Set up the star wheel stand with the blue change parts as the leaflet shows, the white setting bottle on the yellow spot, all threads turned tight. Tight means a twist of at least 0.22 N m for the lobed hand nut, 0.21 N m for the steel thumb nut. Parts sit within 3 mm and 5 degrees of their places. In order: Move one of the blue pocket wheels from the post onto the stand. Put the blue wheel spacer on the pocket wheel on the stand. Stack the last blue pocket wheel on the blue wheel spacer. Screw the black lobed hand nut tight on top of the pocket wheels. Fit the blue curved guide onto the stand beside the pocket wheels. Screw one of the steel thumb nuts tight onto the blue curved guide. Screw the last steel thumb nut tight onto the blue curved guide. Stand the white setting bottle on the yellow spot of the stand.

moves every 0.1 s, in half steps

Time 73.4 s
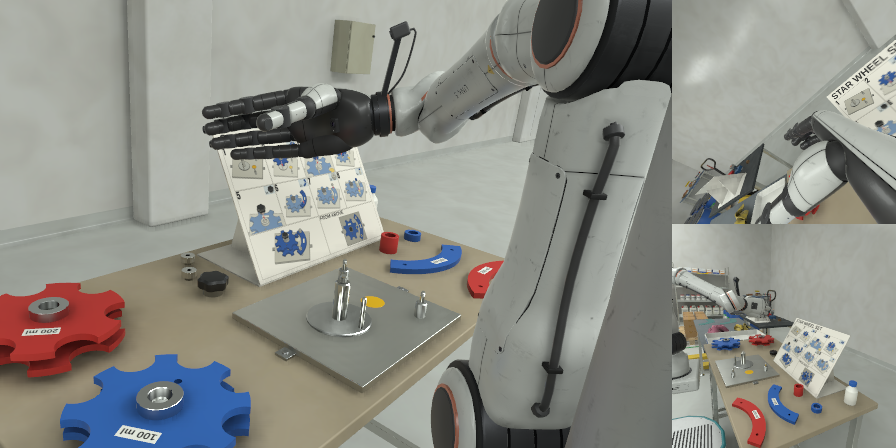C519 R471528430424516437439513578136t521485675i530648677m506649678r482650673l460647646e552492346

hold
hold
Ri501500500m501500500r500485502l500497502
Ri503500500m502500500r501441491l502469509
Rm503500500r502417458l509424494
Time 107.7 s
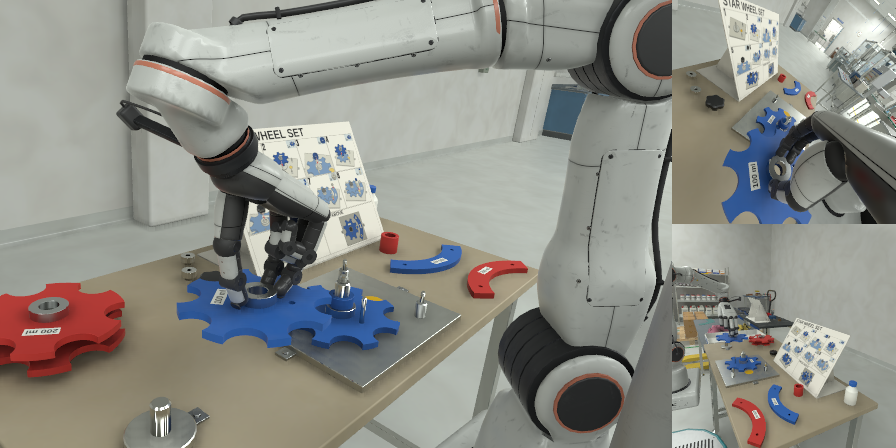C519 R488575402499600499565502576039t522537677i533597678m508596678r485561579l469559572e572492378

R572490601502558499500
R573496603503556497500
R572500601503552497500
R572506601503546497500
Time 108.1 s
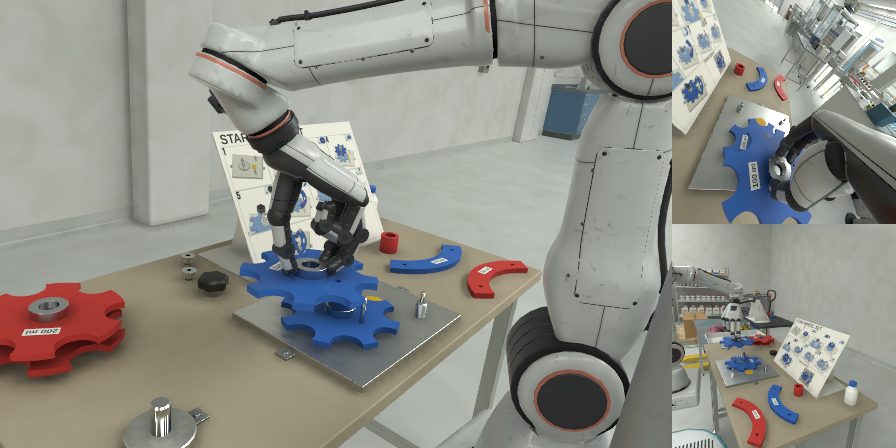C519 R503574424498600499590502544039t522537677i533597678m508596678r485561579l469559572e574492378

R566510593503538497500
R551514570503528497500t501528492
R535512547503518497500
R521508529
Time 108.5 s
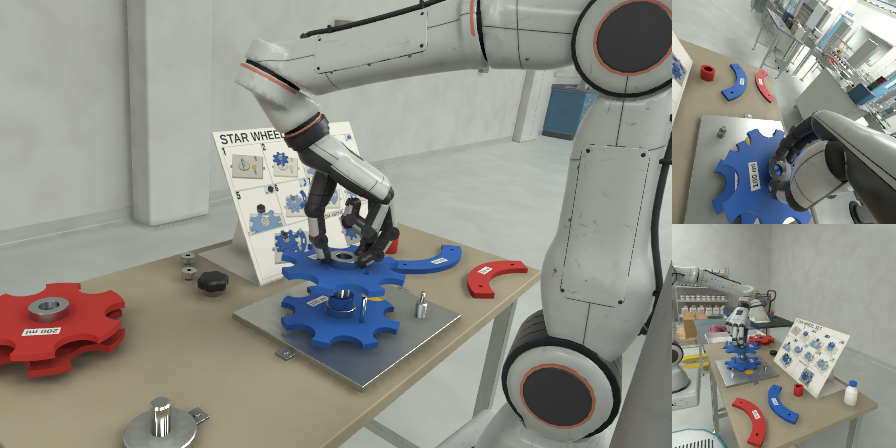C519 R513577439499600499597502523039t521537677i533597678m508596678r485561579l469559572e572492380

R514504518503504497500
R507500506502502499500
hold
hold
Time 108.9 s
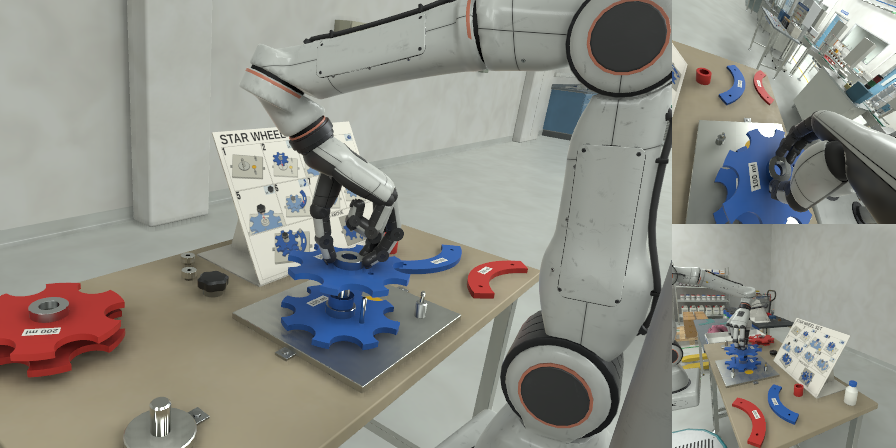C519 R515578442499600500598501521039t521537677i533597678m508596678r485561579l469559572e572492380

hold
R502498501
hold
hold
hold
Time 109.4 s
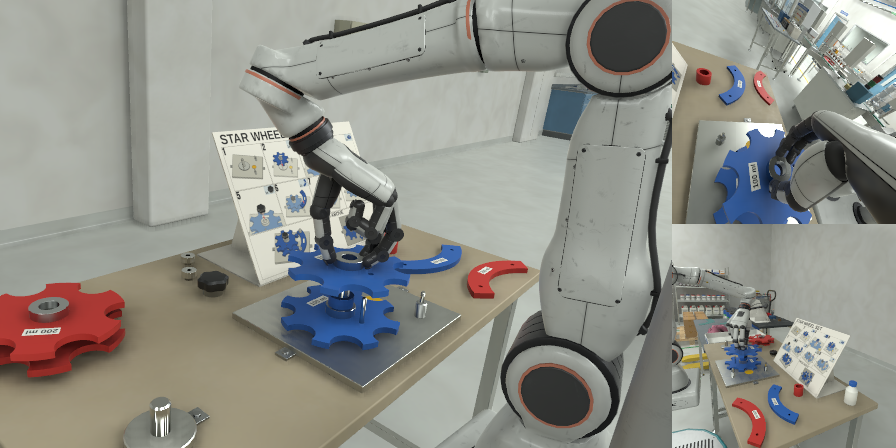C519 R515578442500600500598500521039t521537677i533597678m508596678r485561579l469559572e572492380

R497512495502498501500
R492526490504498501500
R494532492
R499528496
